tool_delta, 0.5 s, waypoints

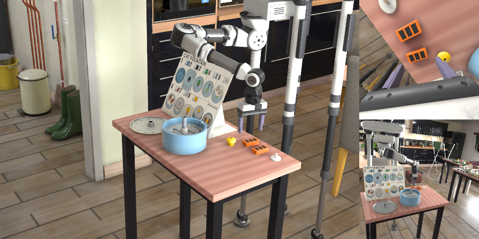R 301 893 1885, -1 100 1, -94 -1 -34, 81. Base. Camera 1763, 0 41 91, 100 -1 0

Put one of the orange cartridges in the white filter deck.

R503493532500501488500 B500500500
